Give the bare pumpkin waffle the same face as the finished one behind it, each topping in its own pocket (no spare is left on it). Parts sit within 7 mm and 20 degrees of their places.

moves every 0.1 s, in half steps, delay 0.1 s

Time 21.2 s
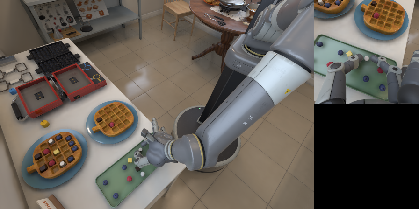C552 R493646314444576531548500588021t500477676i530625657m500521679r470625657e581515329

R500508500
hold
hold
Rt500505499m500494499
Rt500506499
Rm500494500
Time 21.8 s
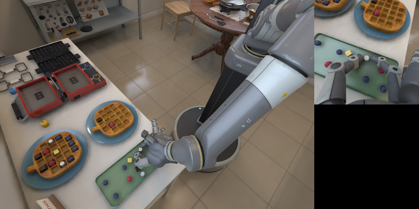C552 R493648314444576531548500588020t500477676i530625657m500520679r470625657e580517328

Rt500505500m500495500
Rt500501500m500497499r500499500
R500502500t500502499i500497503m500495497r500496504
Ri500494505r500493506
Rt500505499i500493506m500494498r500492506
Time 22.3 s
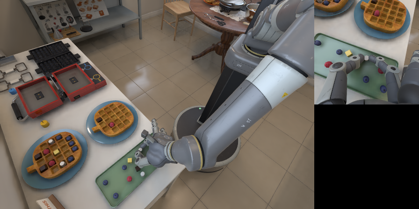C552 R493648314444576531548500588011t500481676i530624657m500516678r470623658e580517328

Ri500494505r500492506
Ri500494505r500493505
Rr500493505
R499498502t500503499i500498501m500494498
R499488502
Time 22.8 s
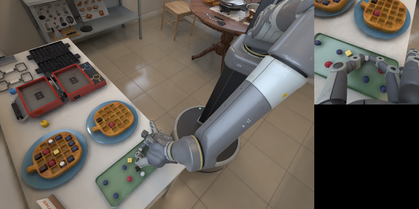C552 R493648314444576531548500588009t500483676i530615665m500515678r470612667e580517328

R499474502498498499500
R495458507498492499500
R488448517500486500500
R472454536502478501500
R459468550500472500500
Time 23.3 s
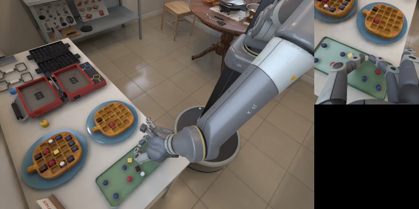C552 R492641315443577528544500590009t500483676i530609669m500515678r470609669e582509333

R454484557500470500500
R455492555500470500500e511492500
R469498541500476500500e518506484
R479502528499484502500
R481504524500488500500
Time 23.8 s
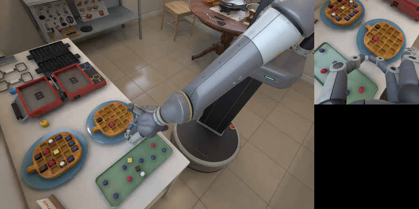C552 R480635329437577511517500598009t500483676i530609669m500515678r470609669e583504336

R482508527501488498500e549560441
R478504530500488500500e570596419
R472500529499484502500e553608427
R467502532499482502500
R470510530499486502500
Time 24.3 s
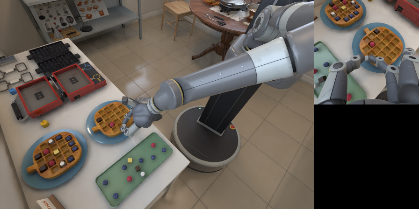C552 R475637336437577503504500600009t500483676i530609669m500515678r470609669e595523320

R482514521499492502500
R494508508
hold
hold
hold
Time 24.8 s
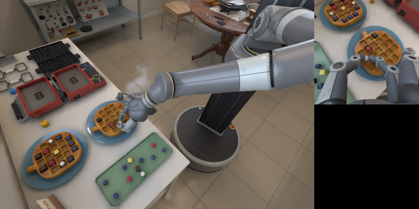C552 R470638341436577498497500600009t500483676i530609669m500515678r470609669e594532317

R500512500
R499524502
R498522504
R499512502i500505496m500496499
Rt500501500i500502499m500499500
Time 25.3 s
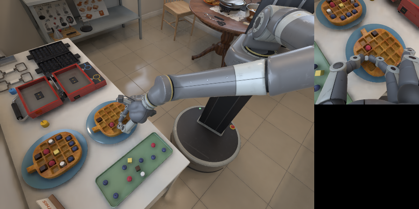C552 R470642341436577498497500600009t500483676i530609669m500515678r470609669e593536315

Rt500499500i500501500m500501500
Rt500498500m500502500
Rt500496500m500503500
hold
Rt500497500i500503498r500502499
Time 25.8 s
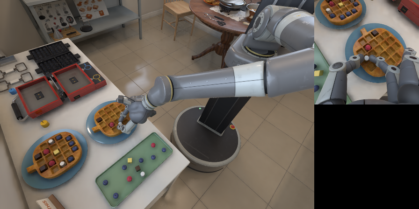C552 R470643341436577498497500600013t500481676i530609670m500518678r470609669e593537315

Ri500509494r500509494
Ri500511492r500512491
Ri500510492r500511491
R500502500i500509492r500507494
Rr500505496
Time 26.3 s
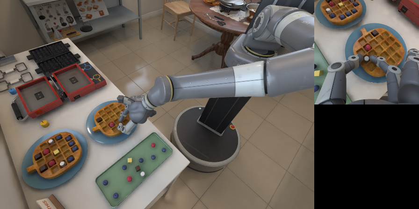C552 R470643341436577498497500600017t500478676i530618663m500519678r470619661e593537315

Ri500504496
R500496500
R503484499
R506470496t500498500i500501499m500503500
R525462487502502501500
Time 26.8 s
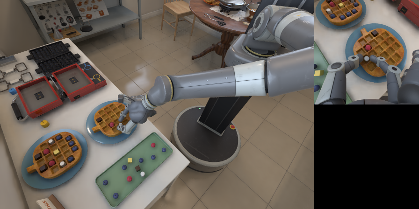C552 R470641341436577498497500600018t500478676i530624657m500519678r470625657e593535316

R546464474501506503500
R572478459502508505500
R588492451504510506500
R596502448504510506500
R597510446502510505500
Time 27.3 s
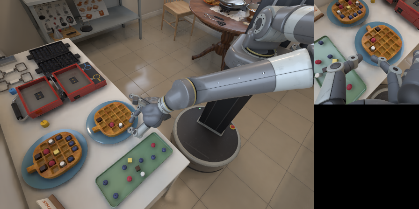C552 R485634333433574503503499600022t500476676i530624657m500522678r470625657e610524317

R595514445502512505500
R592518448504512506500
R581520454502508505500
R566522463501506503500e524496504
R543522475502504501500
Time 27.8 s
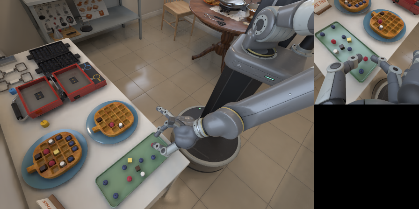C552 R511638319430570511512497599022t500476676i530625657m500522678r470624657e623514322

R524522484502502501500
R509514493
hold
hold
hold
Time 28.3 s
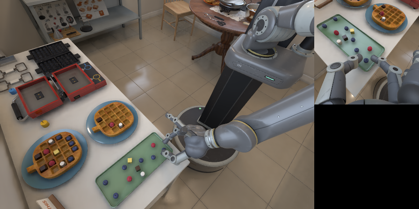C552 R518642315429569513515496599022t500476676i530625657m500522678r470624657e626516321

hold
R499514502
R499528502
R500528500
R500522500
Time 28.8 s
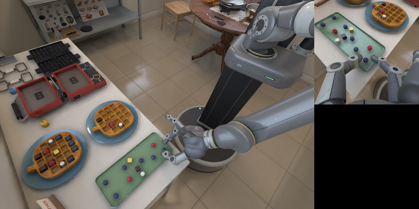C552 R517645315429569513515496599022t500476676i530625657m500522678r470624657e626519319

R502516501
R500510500
hold
hold
Rt500505500m500495500
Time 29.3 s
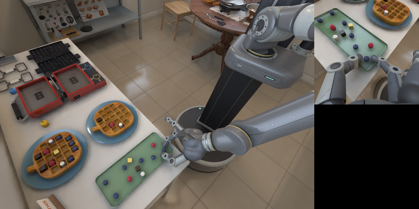C552 R517649315429569513515496599022t500476676i530625657m500522678r470624657e627524317

Rt500506500m500494500
Rm500494500
Rt500506500m500494500
Rt500502499m500498499
Rt500503498i500497503m500494497r500498501
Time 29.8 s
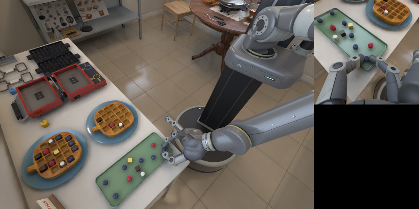C552 R517649315429569513514496599012t500482677i530625657m500517679r470624657e627524317

Rt500503498i500495504r500496504
Rt500504499i500494505m500493498r500495504
Ri500493506r500492506
hold
Ri500493505r500493505
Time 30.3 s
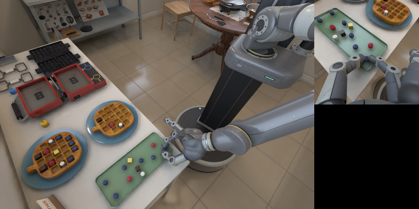C552 R517649315429569513514496599010t500482676i530618663m500515678r470617663e627524317

R500498500i500494504r500494504
R500488500
R499474502i500497502
R492456508
R480446516498496499500
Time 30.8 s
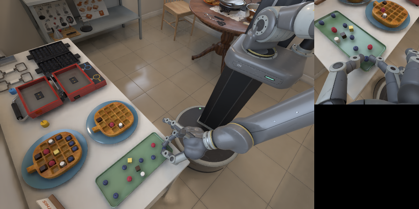C552 R517645315429569513514496599010t500482676i530611668m500515678r470610668e626520319

R459452530500494500500
R440464544500494500500
R430478553500492500500
R429486554500490500500e526592459
R429492554500490500500e507610457
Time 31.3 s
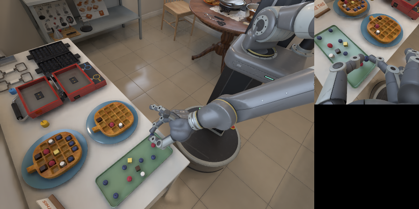C552 R504635325429570509509497600010t500482676i530610668m500515678r470610668e626520319

R425496553499490502500t500505498i500499501r500498501e488606462
R424502555499490502500i500497502m500493497r500497502e462596471
R427506554499492502500t500506498i500495503r500496503e446582479
R436512547500494500500m500492497r500495503
R449516539500494500500i500496502
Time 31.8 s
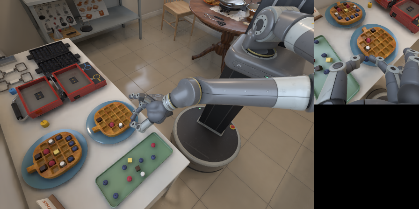C552 R484635340428570503500497600010t500482676i530607670m500515678r470608669e619545310

R466516529t500505498
R483516514
R493510506
hold
hold
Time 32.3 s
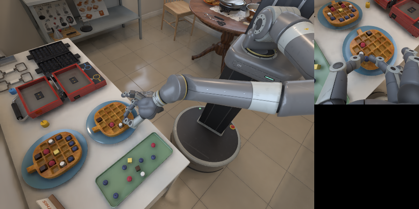C552 R475639346428570501498497600009t500483676i530604672m500515678r470604672e610554309

hold
R498514499i500499501r500499501
R498524499500498500500
R498522499
R500512500t500504499m500494498
Rt500501500m500498500
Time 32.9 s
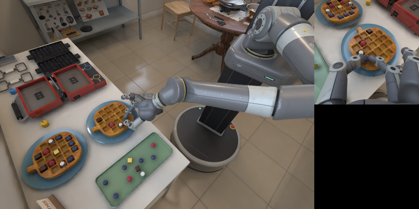C552 R475642346428570500497496600009t500483676i530603672m500515678r470603672e609558309

Rt500499500i500501500m500501500r500501499
Rt500498500m500502500
Rt500496500m500503500
hold
Ri500504497m500502500r500505497
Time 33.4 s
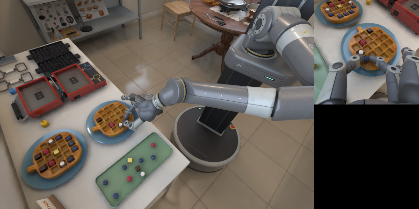C552 R475643346428570500497497600013t500481676i530604672m500517679r470603672e609559309

Ri500510493m500501499r500512493
Ri500513491r500514491
Ri500514489r500513490
Ri500511491r500510492
Ri500508494
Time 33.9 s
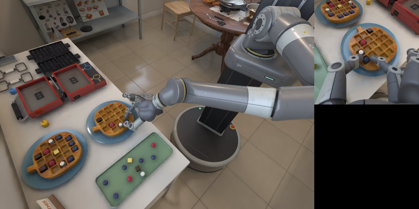C552 R475643346428570500497497600018t500478676i530614665m500519678r470616664e609559309

Ri500505496r500504497
hold
hold
R501486498
R502472494500502500500t500498499m500502500
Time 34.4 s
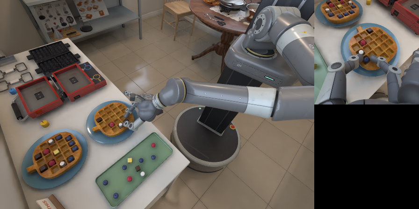C552 R475643346428570500497497600018t500478676i530624657m500519678r470624657e609559309

R509464480498506499500
R514466462499510497500t500498500
R516476457500512496500t500499500r500500499
R514488458500512496500
R514498462499510497500r500501499
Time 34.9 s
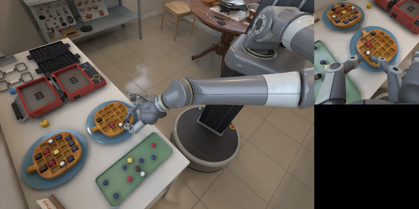C552 R478635339429571504503498600021t500476676i530624657m500521678r470624658e611542311

R516500463499510497500e477422527
R514496462499510497500e472424529
R509494465497508497500e498472510
R508500471497508497500e524524489
R510502476499508497500e537550479
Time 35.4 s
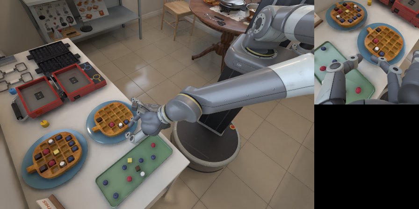C552 R481634329432573509512499599022t500476676i530624657m500521678r470625657e608525316

R510500476501508498500e541552481
R509500478501508498500e535546484
R510502476499506497500
R508502475499506497500
R515502454497514497500
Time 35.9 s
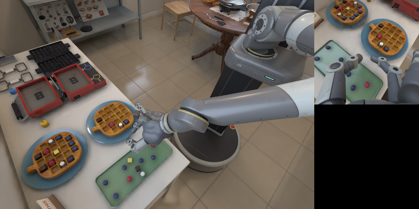C552 R485634321435574514520499598022t500476676i530624657m500521678r470625657e618538312

R527506427496522494500
R535510408499526493500
R533512408499526493500
R528516419496522494500
R525520432496518494500
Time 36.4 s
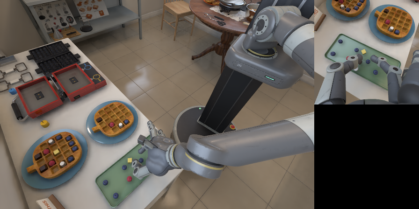C552 R492636302442578525539500592022t500476676i530625657m500521678r470625657e625558309

R517520451497510497500
R509520469499504497500
R504514486
R502506496498500499500
hold
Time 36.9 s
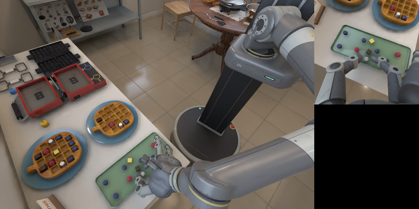C552 R496641290447580529548500588022t500476676i530624657m500521678r470625657e622565309

hold
R498492499502502501500
R498486499505504504500
R500492500508506508500
R503504499509510508500
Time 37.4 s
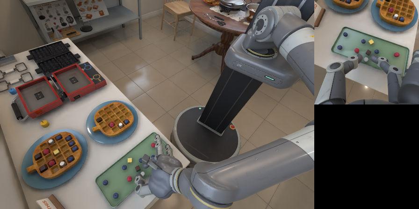C552 R496639291446578532550499587022t500476676i530625657m500521678r470625657e622565309

R501510498509510508500
R499510497507506505500
R500506500504504502500
hold
hold
